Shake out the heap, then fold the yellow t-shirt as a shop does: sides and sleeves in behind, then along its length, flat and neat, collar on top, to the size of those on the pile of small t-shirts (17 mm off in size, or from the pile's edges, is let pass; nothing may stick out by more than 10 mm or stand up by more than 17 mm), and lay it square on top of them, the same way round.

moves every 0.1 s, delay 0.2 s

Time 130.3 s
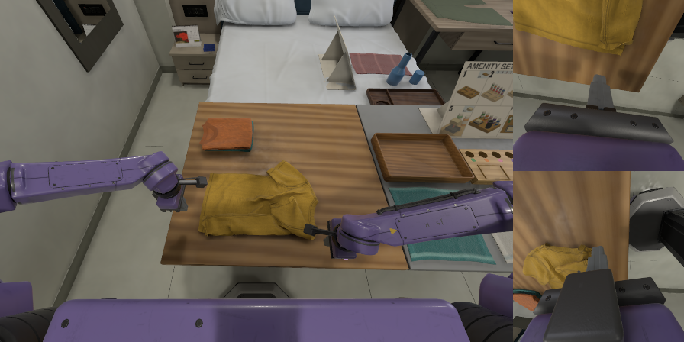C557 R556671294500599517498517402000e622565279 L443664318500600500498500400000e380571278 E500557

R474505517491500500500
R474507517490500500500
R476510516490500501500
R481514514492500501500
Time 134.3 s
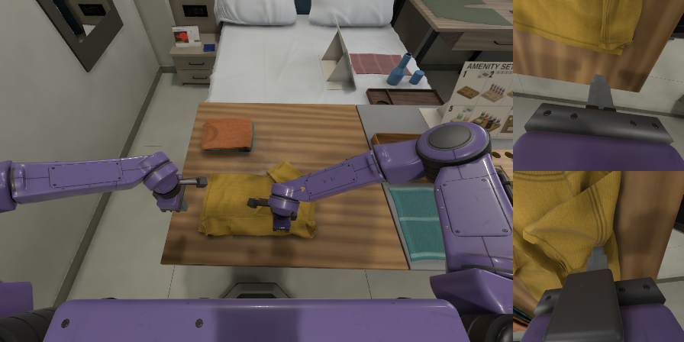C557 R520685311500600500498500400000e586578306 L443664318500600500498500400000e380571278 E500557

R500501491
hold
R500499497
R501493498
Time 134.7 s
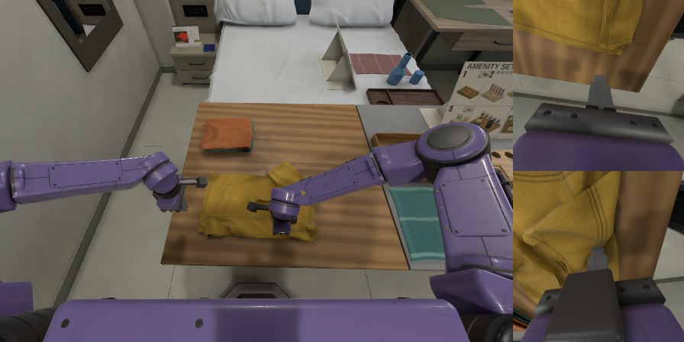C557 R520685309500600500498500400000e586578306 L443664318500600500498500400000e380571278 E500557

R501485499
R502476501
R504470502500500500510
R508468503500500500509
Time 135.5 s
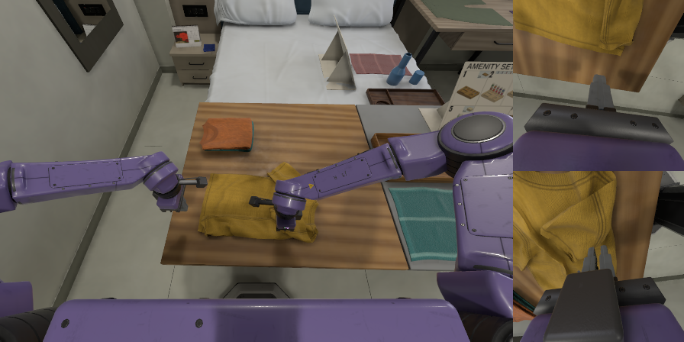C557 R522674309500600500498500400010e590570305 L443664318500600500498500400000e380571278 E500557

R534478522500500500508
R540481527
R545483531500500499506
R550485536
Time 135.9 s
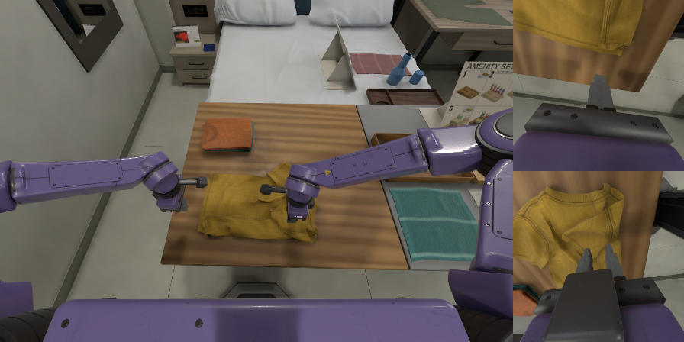C557 R530666314499600500498500400026e599564300 L443664318500600500498500400000e380571278 E500557

R552487537
R540492528
hold
hold
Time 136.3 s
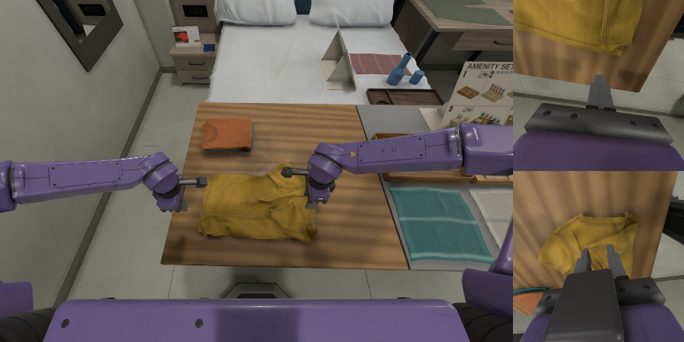C557 R545661325500600500498500400032e608560293 L443664318500600500498500400000e380571278 E500557

hold
hold
hold
R517499513500500500505
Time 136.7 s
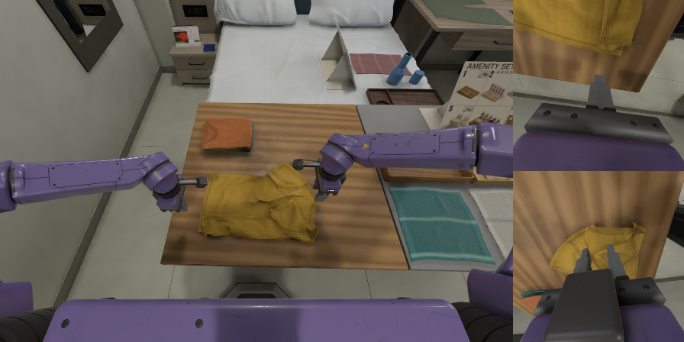C557 R551660329500600500499500400032e610560291 L443664318500600500498500400000e380571278 E500557

R533497524500500500508
R540497529
R536498525
R524499516
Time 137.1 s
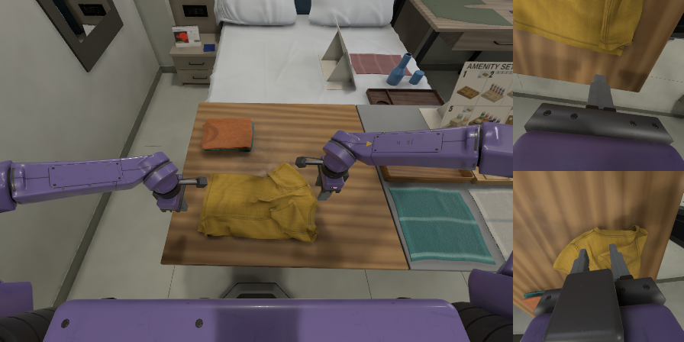C557 R555659332500600500499500400040e612560290 L443664318500600500498500400000e380571278 E500557

hold
hold
hold
hold
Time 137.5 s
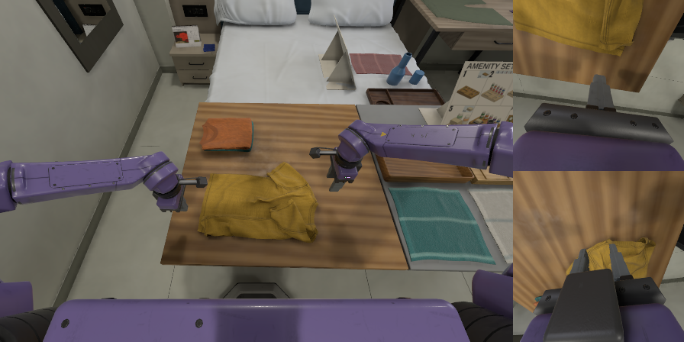C557 R564659338500600500498500400040e614560287 L443664318500600500498500400000e380571278 E500557

hold
R500502500e501505499 L500502500e498505500
R500509500e501512499 L500509500e499511499
R500518500e501521499 L500518500e500520499
R500527500e501528500 L500527500e500528500
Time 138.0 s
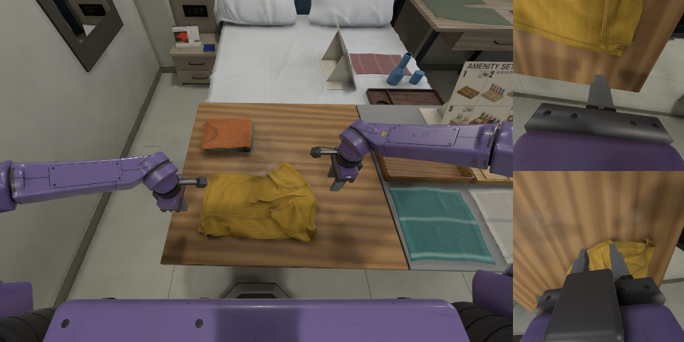C557 R564659339500600500498500400040e614560287 L443664318500600500498500400000e380571278 E500557

R500532500e500530501 L500532500e501529501
R500533500e500530501 L500532500e501530501
R500529500e500528500 L500528501e500528500
R500520500e501522499 L500519500e499523499
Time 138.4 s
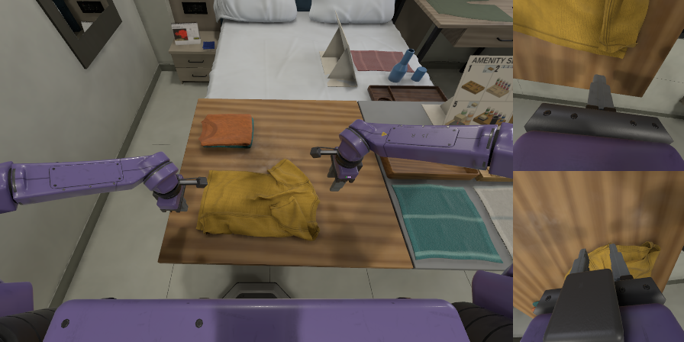C557 R564659339500600500498500400040e614561287 L443664318500600500498500400000e380572278 E500557

hold
R500503500
hold
hold
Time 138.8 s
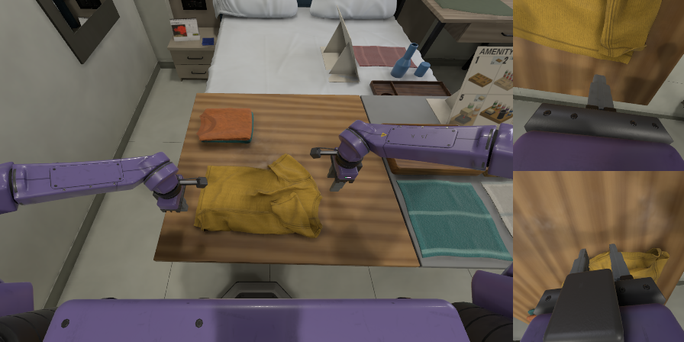C557 R564659339500600500498500400040e615561287 L443664318500600500498500400000e380572278 E500557

hold
R494498506500501500500 L502497508500500500510
R487496513500502500500 L505493516
R478493524500504500500 L510488529
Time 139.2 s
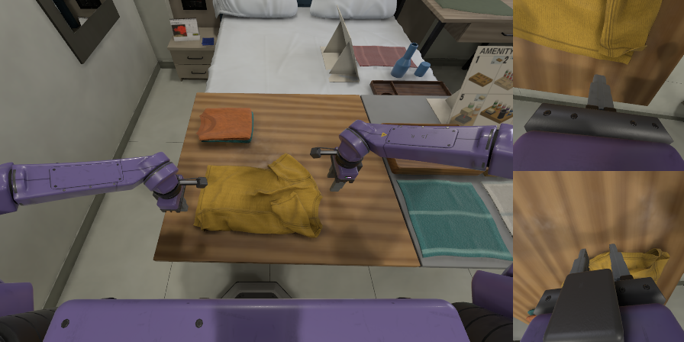C557 R564659339500600500498500400040e615562287 L443664318500600500498500400000e380572278 E500557

R470492533500505500500 L514485539500500500507
R465491539500506500500 L516484547
R462492540500507501500 L517485549500500500508
R462493540500507501500 L518487548
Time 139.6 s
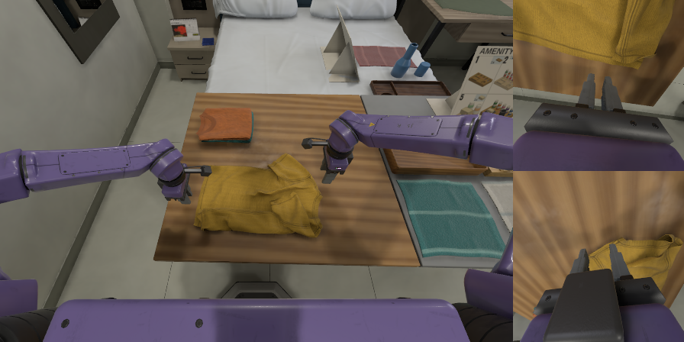C557 R557657346501600500494500400040e609561292 L446661327500600500498500400017e383571283 E500557

R464495537500507501500 L518490545500500500508
R466496535500507500500 L517493541
R468497533500507500500 L517496539500500500507
R470498531501507500500 L516498536
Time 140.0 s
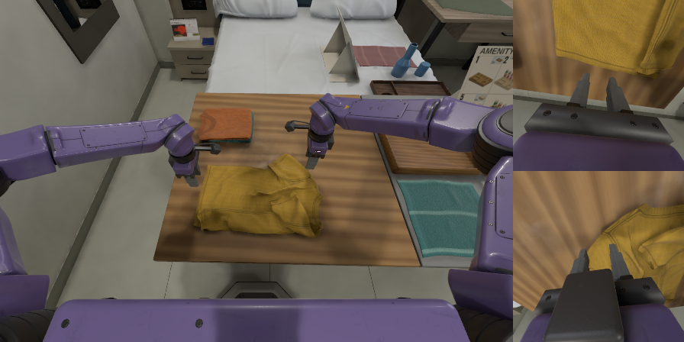C557 R545655359500600499487499401040e596563301 L452657342500600499498499400033e392569292 E500557

R473501529501507501500 L516501533
R476510525 L514510529
R479519521 L513519525
R484524516 L510524518
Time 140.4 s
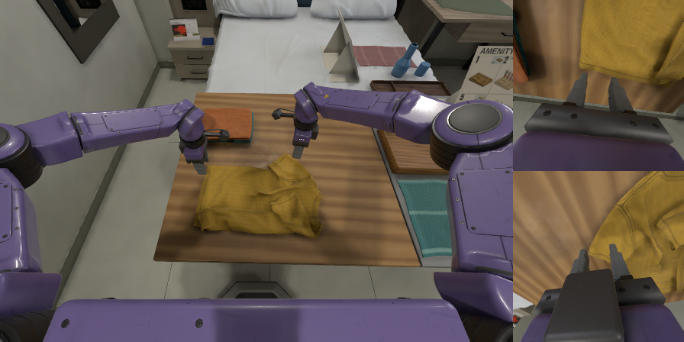C557 R536655369500600499479499402040e584567307 L457656354500600499498499400040e401570298 E500557

R489524512 L508523513
R494516507 L505516507
R497509503
hold
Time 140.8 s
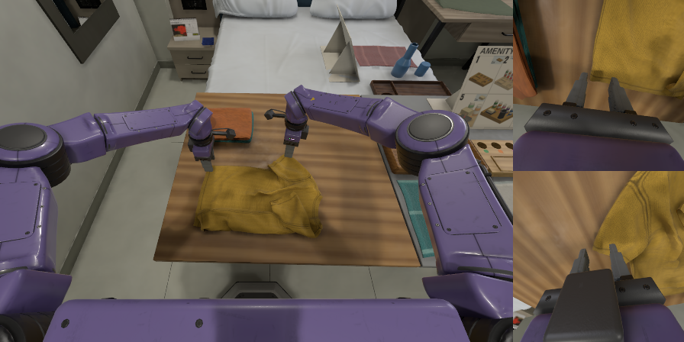C557 R531662374499600499478499403040e574574309 L460663360500600499498499400040e409575302 E500557

hold
hold
R500502500 L500502500
R500504500499501500500 L500504500
R500508500 L500507500499500500500
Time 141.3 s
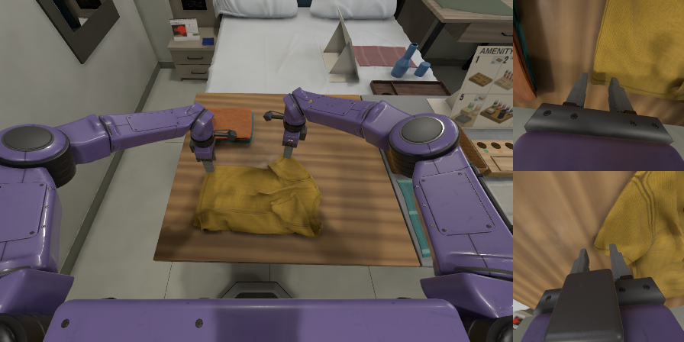C557 R530663375499600500478500403040e573576309 L461665360500600499498499400040e410576303 E500557

R500510500498500500500 L500509499498500500500
R500512499498500500500 L500511499
R501513499497500500500 L500511499498500500500
R500513499 L500511500498500500500
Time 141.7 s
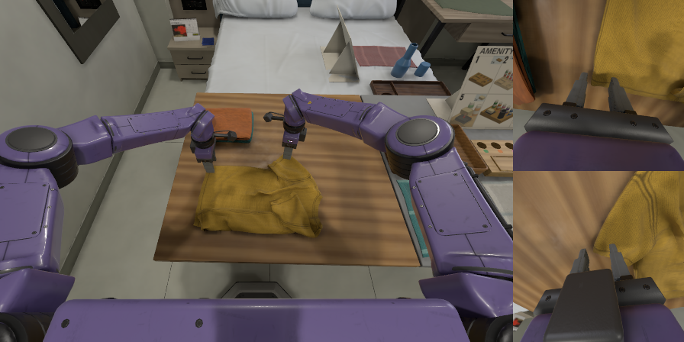C557 R530665375499600499477499403040e571577310 L461666360500600499498499400040e410577303 E500557

R500512500498500501500 L500510500498500500500
R500511500 L499509500498500500500
R501509500499500501500 L500507499498500500500
R500506500 L500505500
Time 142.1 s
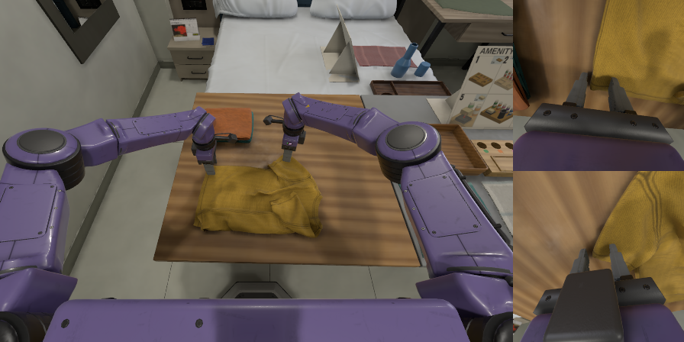C557 R530669374499600496477496403040e569581309 L461670360500600496498496400040e412579304 E500557

R500503500499500500496 L500502500499500500495
L500502499
R500501499500500500495 L500502498500500500495
R500501499500500500500
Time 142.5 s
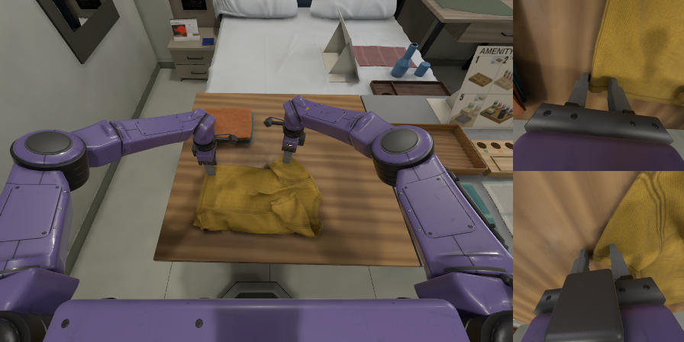C557 R531672375498600495477495403036e568583310 L460672360500600495498495400035e413580305 E500557

R500501498500500500495 L500502497500500500495
hold
R500502499500500500495 L500502497500500500495
R500502499
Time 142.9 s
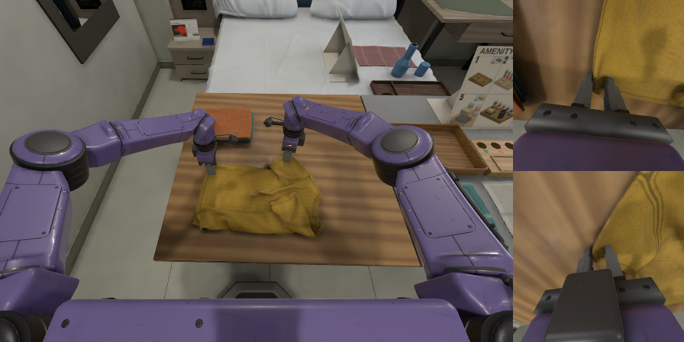C557 R531672374498600495477494403026e568583310 L461672360500600494498494400025e413580305 E500557

R500502499500500500495 L499503498500500500495
L499503497
R500502499500500500495 L499503498500500500495
R500502498 L499503497
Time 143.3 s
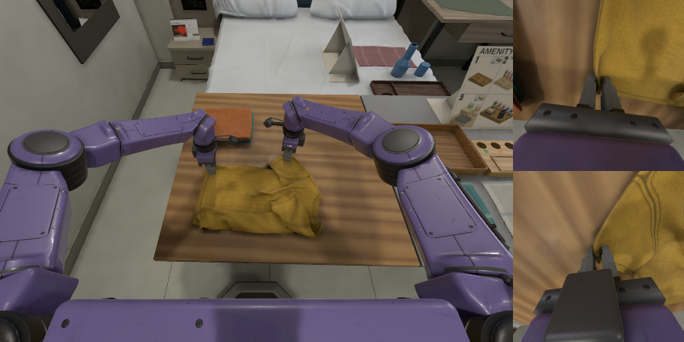C557 R531672374498600495477494403016e568583310 L461671359500600494498494400015e413580304 E500557

R500502498500500500497 L500503498500500500497
L500503497
R500503499500500500495 L500503497
L499503497
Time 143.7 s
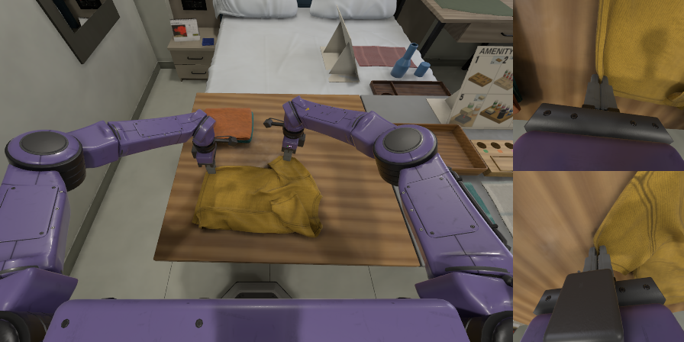C557 R530671373498600495477494403006e569582310 L460671359500600495498495400005e412580304 E500557

R501503499 L499503497
hold
hold
R500503499
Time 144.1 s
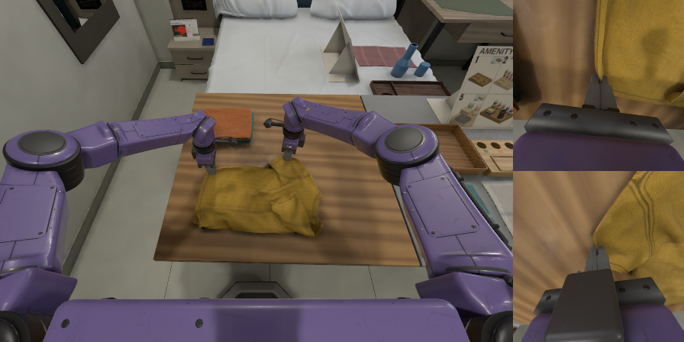C557 R530671373498600495477495403003e569582310 L461671358500600495498495400005e411580304 E500557

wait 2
R500497499 L500501499499500500500
R500492500499499500500 L500498499498500500500
R500484500497498500500 L499495499496500500500
R500477500496497501500 L499492499494500500495
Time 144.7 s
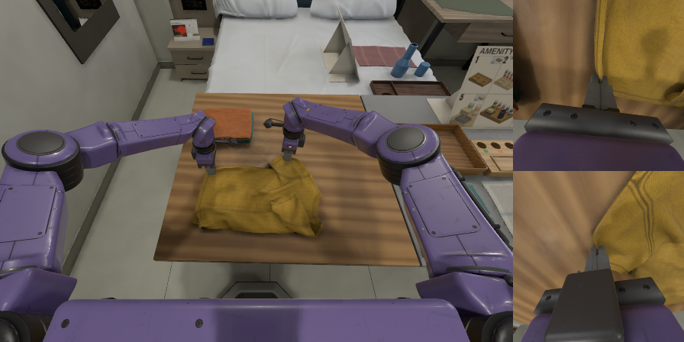C557 R530671373498600495477495403003e570582310 L460671358500600495498495400005e411580304 E500557

R499471497494497501500 L499488499493500500500
R499467493494496501500 L500486498492500500500
R499464489496496501500 L500485496495500500500
R499463484500495500500 L500485495500500500500
